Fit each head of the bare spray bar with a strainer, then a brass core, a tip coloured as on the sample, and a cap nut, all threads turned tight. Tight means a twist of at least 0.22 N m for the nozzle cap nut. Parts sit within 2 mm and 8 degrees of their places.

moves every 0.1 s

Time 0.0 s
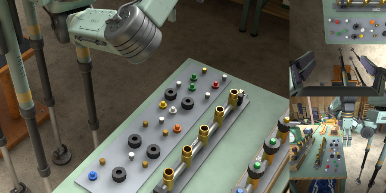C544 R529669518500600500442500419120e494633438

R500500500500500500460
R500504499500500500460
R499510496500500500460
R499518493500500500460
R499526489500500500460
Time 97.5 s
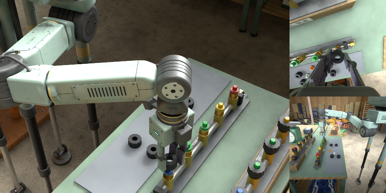C544 R514696406500600500422501438033e427651423

hold
hold
R499506500
R499512500
R500515499
R501513499
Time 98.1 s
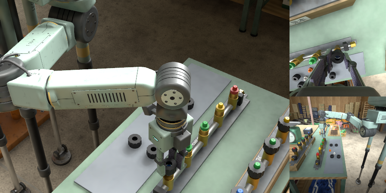C544 R514701405500600500422500438033e426653423

R500511500
R500508501
R500505500
R500503500500502500500
R500502500500514500500
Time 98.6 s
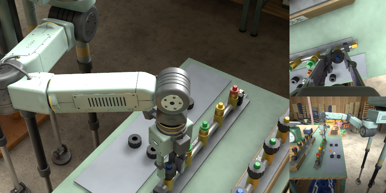C544 R514704405500600500419500441033e426655422

R500502500500528500500
R500502500500541500500
R500502500500550500500
R500502500500555500500
R500502500500555500500
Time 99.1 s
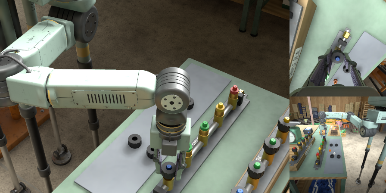C544 R514704406500600500403500523033e425651423

R500502500500556500500
R500502500500555500500
R500502500500555500500
R500502499500556500500
R500502499501555500500
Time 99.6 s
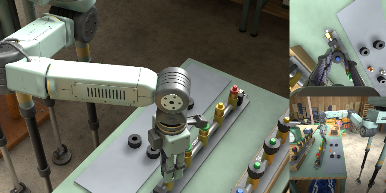C544 R514704406500600500469500595033e425644425

R500502499500555500500
R500502499500556500500e501497501
R500502499500555500500
R500502499500555500500e500502499
R500502499500556500500e500505498
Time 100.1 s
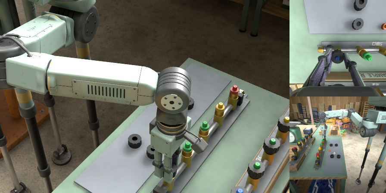C544 R514704406500600500567500575033e426641426

R499502499500555500500
R499502499500556500500e500498501
R499502499500555500500e499504499
R499502499501557500500
R499502499500555500500e499503499
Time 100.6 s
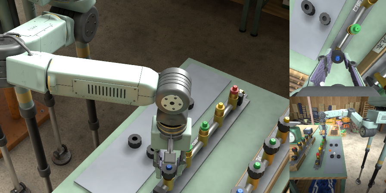C544 R514704406500600500598500480033e426641426

R499502500500555500500
R499502500500549500500e500497501
R499502500500537500511e499501500
R499502500500510500500
R499502500500482500500
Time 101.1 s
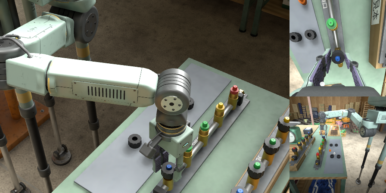C544 R514705405500600500574500433043e426642426

R500500500500462500500
R500500500500452500500
R500500499500448500500e500517495
R500500500500447500500
R500500500500447500500
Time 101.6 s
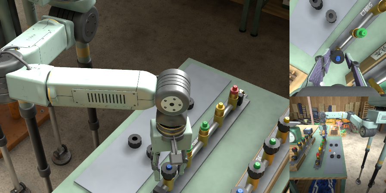C544 R514705405500600500598500519044e425649424

R500500500500447500500
R500500500500446500500
R500500500500446500500
R501500500500447500500
R500500500500447500500
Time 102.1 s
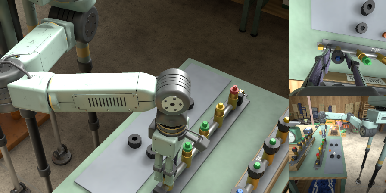C544 R514705405500600500535500594044e426654422

R500500500500448500500
R500500500500448500500
R500500500500446500500
R500500500500447500500
R500501500500447500500e499496501
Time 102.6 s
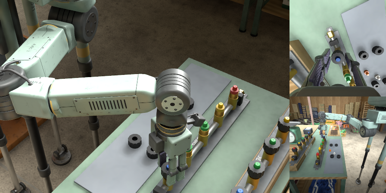C544 R514705405500600500440500580044e426659422

R500501500500447500500
R500500500500447500500
R500500500500446500500
R500500500500448500500
R500499501500448500500e500492501
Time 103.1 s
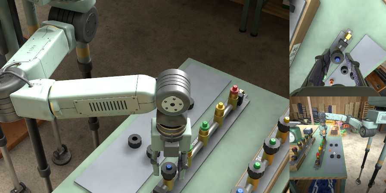C544 R514705405500600500400500501044e426660421

R500500500500447500500e498489502
R500500500500447500500
R500500500500453500500
R500500500500460500484
R500500500500474500500
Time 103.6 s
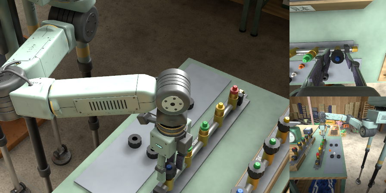C544 R514705406500600500442500419042e426659422

R500500500500489500500
R500500500500496500500
hold
hold
R500500500500500500492
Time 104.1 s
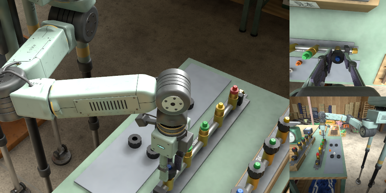C544 R514705406500600500447500415033e426660421

hold
hold
R500500499500514500500
R500500499500530500500
R500500499500542500500
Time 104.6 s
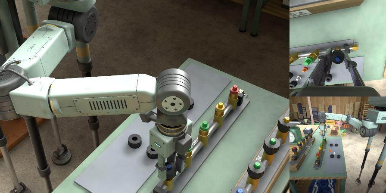C544 R514705406500600500425500434033e426659422

R500500499500550500500
R500500499500555500500
R500500499500557500500
R500500499500557500500
R499500499500555500500
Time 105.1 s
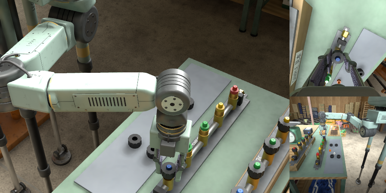C544 R514705406500600500405500531033e426654423

R499500499500555500500
R499500499500556501500
R499500499500555501500
R499500499500556500500
R499500500500555500500
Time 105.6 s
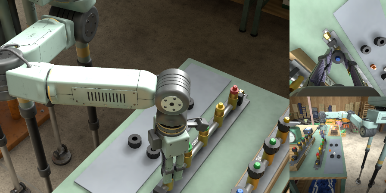C544 R514705406501600500468500595033e425648424

R499500500500556501500
R499500500500555501500
R499500500500555500500
R499500500500555500500e500498501
R499500500500555500500e500503499
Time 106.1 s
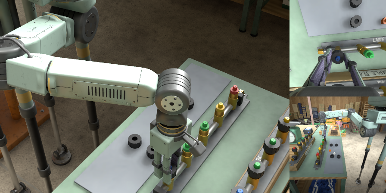C544 R514705405500600500573500568033e426642426

R499500500501555500500
R499500500501556500500e500499500
R499500500500555500500e500503499
R499500500500555500500
R500500500500555500500e500503499
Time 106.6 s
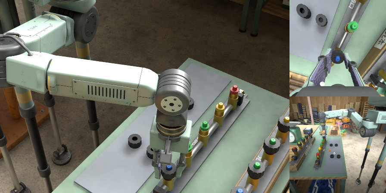C544 R514705405500600500595500470033e426640426

R500500500500553500500
R500500500500548500500
R500500500500538500511e499504499
R500500500500510500500
R499500499500480500500e499513496
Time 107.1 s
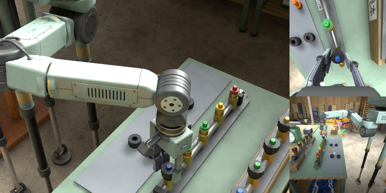C544 R514705405500600500566500425043e426643426

R500500500500460500500
R500500500500450500500
R500500500500447500500
R500500500500446500500
R500501500500444500500
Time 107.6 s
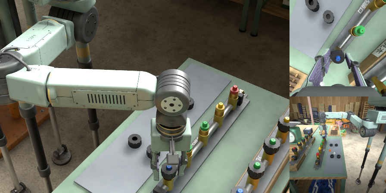C544 R514705405500600500599500511044e425649424

R501500500500445500500
R500500501500446500500
R500500501500446500500
R500500500500445500500
R500500499500446500500e502513497
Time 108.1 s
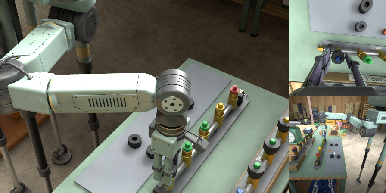C544 R514705405500600500541500591044e426655422

R500500500500445500500
R500501501500445500500
R500501500500445500500
R500500500500446500500e500494501
R500499500500446500500
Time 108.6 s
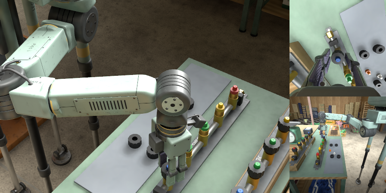C544 R514705405500600500452500587044e426658422

R500499500500445500500
R500501500500445500500
R500501500500445500500
R500500500500445500500e498490502
R500500500500446500500
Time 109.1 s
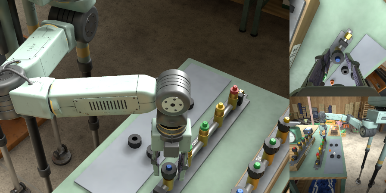C544 R514705405500600500400500503044e426658422

R500499500500445500500
R501500500500447500500
R500500500500451500500
R500500500500460500484
R500500500500475500500
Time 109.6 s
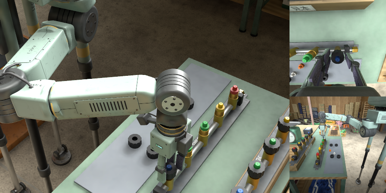C544 R514705405500600500443500418042e426661421

R500500500500488500500
hold
hold
R500500500500500500500
R500500500500500500492
hold
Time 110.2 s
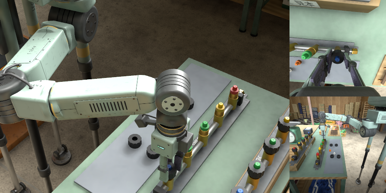C544 R514705405500600500448500415033e426661421

hold
R500500500500514500500
R500500500500529500500
R500500500500542500504
R500500500500550500500
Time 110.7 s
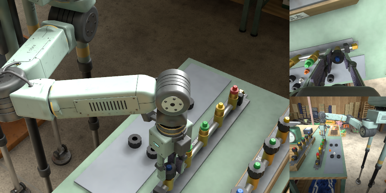C544 R514705405500600500425500434033e426659422

R500500500500553500500
R500500500500554500500
R500500500500556500500
R500500499500554500500
R500500499500554500500
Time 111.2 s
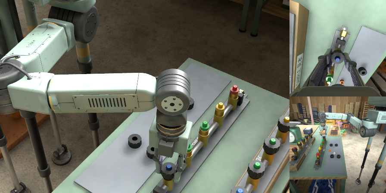C544 R514705406500600500408500539033e426654423

R500500499500554500500
R500500499500556500500
R500500499500556500500
R500500499500556500500
R499500499500554500500
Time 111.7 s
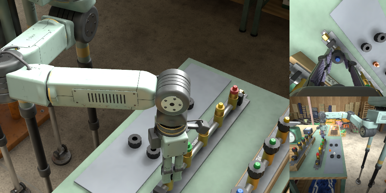C544 R514705406500600500487500599033e425648424

R499500499500554500500
R499500499500555500500
R499500499500555500500
R499500499501556500500
R499500499501555500500e500499500
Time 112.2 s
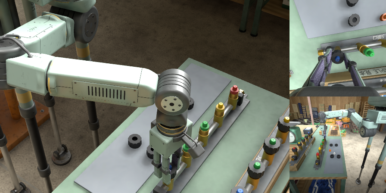C544 R514705406500600500578500562033e426641426

R499500500500556500500
R499500500500555500500e500501500
R499500500500554500500e501506498
R499500500500555500500
R499500500500554500500e500502499
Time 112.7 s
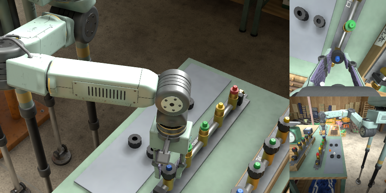C544 R514706405500600500593500463033e426641426

R499500500500548500500
R499500500501536500511e500498501
R499500500501509500500
R499500500500480500500
R500500500500460500500
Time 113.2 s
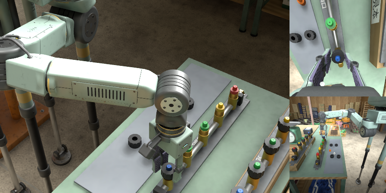C544 R514705405500600500569500428041e426642426

R501500500500450500500
R501500500500447500500
R500500500500446500500
R500501500500445500500
R500500500500446500500e500515496
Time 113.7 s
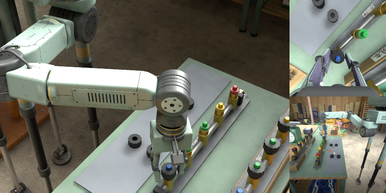C544 R514705405500600500599500514044e425649424

R500500501500445500500
R500500500500446500500
R500501500500447500500
R501500500500447500500
R500500500500445500500
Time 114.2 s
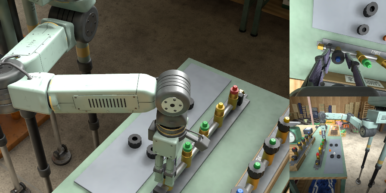C544 R514706405500600500530500596044e426655422

R500500500500445500500
R500500500500445500500
R500500500500447500500
R500500500500446500500
R500500500500445500500e500494501
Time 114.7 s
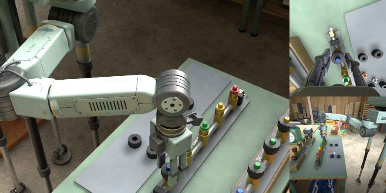C544 R514706405500600500433500574044e426659422

R500500500500446500500
R500500500500447500500
R500500500500446500500
R500500500500446500500
R500500500500446500500e500493501
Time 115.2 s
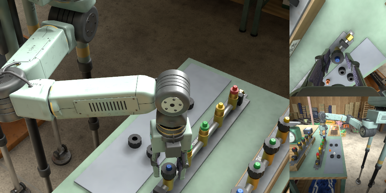C544 R514706405500600500402500481044e426660421

R500500500500447500500
R500500500500451500500e501498500
R500501500500460500484
R500500500500474500500
R500500500500488500500
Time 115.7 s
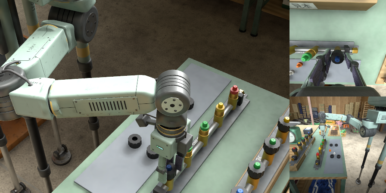C544 R514706405500600500445500416037e426659422

R500500500
hold
hold
R500500500500514500492
R500500500500529500500
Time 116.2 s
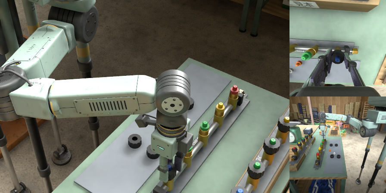C544 R514706405500600500442500419033e426659422

R500500500500541500500
R500500500500549500500
R500500500500553500500
R500500500500555500500
R500500500500554500500
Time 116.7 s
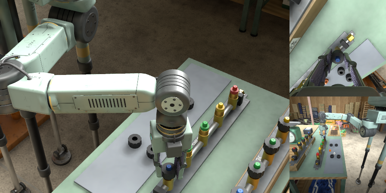C544 R514706406500600500400500496033e425654423

R500500500500554500500
R500500499500555500500
R500500499500555500500
R500500499500554500500
R500500499500554500500
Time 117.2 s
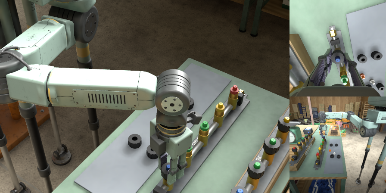C544 R514706406500600500437500577033e425649424

R499500499500554500504
R499500499500555500500
R499500499500554500500
R499500500500555500500
R499500500500553500500e500500500
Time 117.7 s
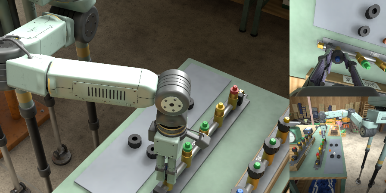C544 R514706406500600500543500590033e426641426

R499500500500554500500
R499500500501554500500e501494502
R499500500501554500500e500503499
R499500500500554500500e499504499
R499500500500554500500e500498501
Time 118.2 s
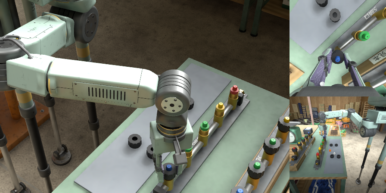C544 R514706405500600500599500510033e426642426

R499500500500554500500e500503499
R499500500501555500500
R499500500501549500500e501494502
R499500500500540501500e500505498
R500500500500527501490
